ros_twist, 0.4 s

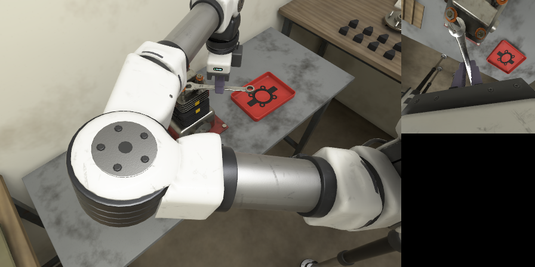R 639 -22 977, 1 0 -100, 67 -74 0, 12. Base. Camera 305 287 1458, 45 -32 -84, -63 -77 -4

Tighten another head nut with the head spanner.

twist: {linear: {x: 0.027, y: -0.007, z: -0.001}, angular: {x: 0.00, y: 0.00, z: 0.22}}
gripper: {position: 0.000}
cmd_vel: {linear: {x: 0.000, y: 0.000}, angular: {z: 0.000}}
